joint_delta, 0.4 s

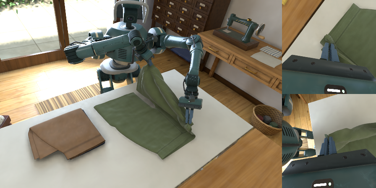R joints 109 30 -76 105 -53 75 -24, 349 24 1060, -14 56 -81, 97 25 0, 4. L joints 114 19 -127 66 -70 47 -7, 679 129 901, 49 -14 -86, -68 -68 -27, 6. Torso joints 262. Base. Camera 1210 -443 1639, -68 35 -64, 37 92 12

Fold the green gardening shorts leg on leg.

R500499500499500500500497 L500500500500500499500501 B517437500
